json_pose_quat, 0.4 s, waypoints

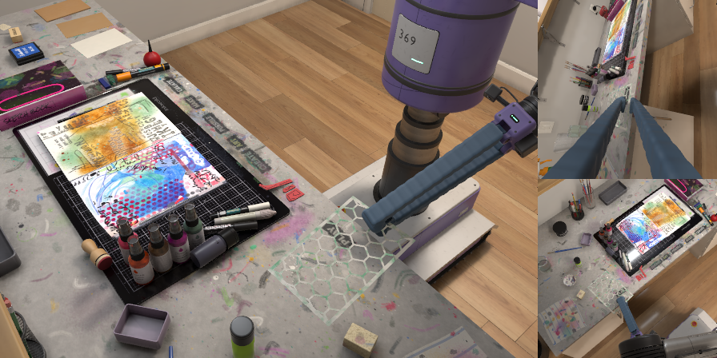R 566 306 798, 77 -28 -57, -60 -4 -80, 10. Camera 1107 657 1506, -44 -56 -70, -79 61 0
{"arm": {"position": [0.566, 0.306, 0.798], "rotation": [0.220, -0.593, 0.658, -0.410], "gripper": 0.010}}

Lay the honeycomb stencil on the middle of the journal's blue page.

{"arm": {"position": [0.594, 0.308, 0.879], "rotation": [0.215, -0.594, 0.658, -0.409], "gripper": 0.000}}
